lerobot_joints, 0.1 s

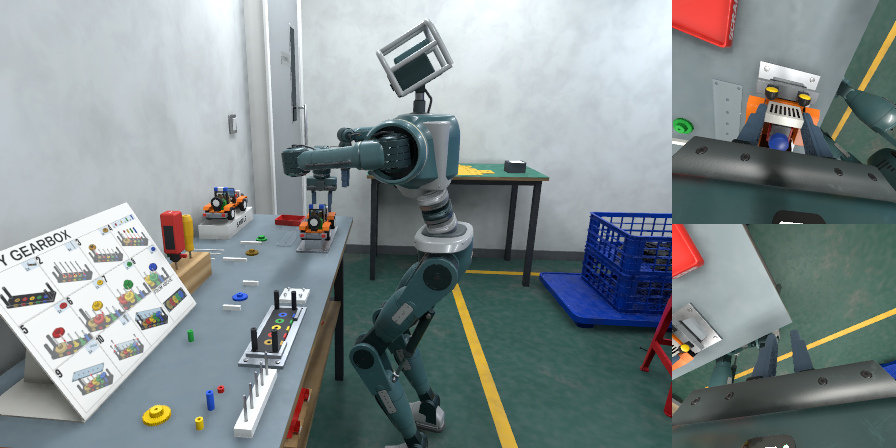R joints 95 71 -96 115 -89 88 -137, 401 -323 947, 1 1 -100, 1 -100 -1, 20. L joints 83 2 -91 87 -97 88 10, 405 -77 896, 0 0 -100, -96 -26 0, 47. Torso joints 380. Base. Camera -260 1418 1298, 36 -89 -27, -93 -37 -1
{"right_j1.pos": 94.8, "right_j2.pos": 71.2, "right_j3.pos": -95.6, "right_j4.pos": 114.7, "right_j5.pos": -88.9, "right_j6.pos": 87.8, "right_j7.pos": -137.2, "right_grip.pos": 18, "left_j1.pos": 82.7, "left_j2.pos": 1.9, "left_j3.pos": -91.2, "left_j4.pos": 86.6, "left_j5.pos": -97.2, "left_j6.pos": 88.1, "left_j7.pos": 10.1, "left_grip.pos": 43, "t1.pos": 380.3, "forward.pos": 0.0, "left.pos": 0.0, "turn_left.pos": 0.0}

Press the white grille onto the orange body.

{"right_j1.pos": 94.8, "right_j2.pos": 71.3, "right_j3.pos": -95.6, "right_j4.pos": 114.8, "right_j5.pos": -89.0, "right_j6.pos": 87.8, "right_j7.pos": -137.2, "right_grip.pos": 18, "left_j1.pos": 83.2, "left_j2.pos": 1.8, "left_j3.pos": -90.8, "left_j4.pos": 86.6, "left_j5.pos": -96.6, "left_j6.pos": 88.7, "left_j7.pos": 10.4, "left_grip.pos": 33, "t1.pos": 380.3, "forward.pos": 0.0, "left.pos": -0.1, "turn_left.pos": 0.0}
